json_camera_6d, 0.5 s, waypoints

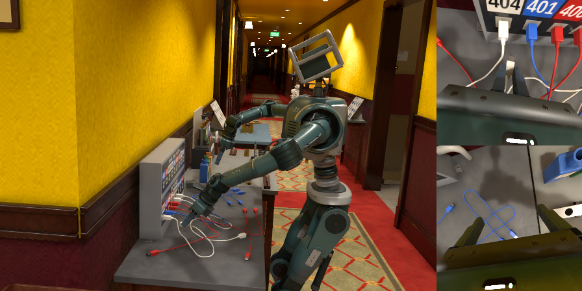R 0 71 2069, -37 90 22, 8 -20 98, 110. L -119 285 1511, -61 72 32, 28 -18 94, 15. Base. Camera 645, 4 -98 -20
{"right": {"position": [0.000, 0.071, 2.069], "rotation": [-0.925, -0.380, 0.001, 0.085, -0.204, 0.975], "gripper": 0.110}, "left": {"position": [-0.119, 0.285, 1.511], "rotation": [-0.742, -0.665, 0.088, 0.276, -0.183, 0.944], "gripper": 0.015}, "base": [0.000, 0.000, 0.000]}

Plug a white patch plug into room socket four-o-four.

{"right": {"position": [0.000, 0.071, 2.070], "rotation": [-0.925, -0.380, 0.001, 0.085, -0.205, 0.975], "gripper": 0.110}, "left": {"position": [-0.100, 0.175, 1.533], "rotation": [-0.766, -0.642, 0.025, 0.190, -0.189, 0.963], "gripper": 0.000}, "base": [0.000, 0.000, 0.000]}
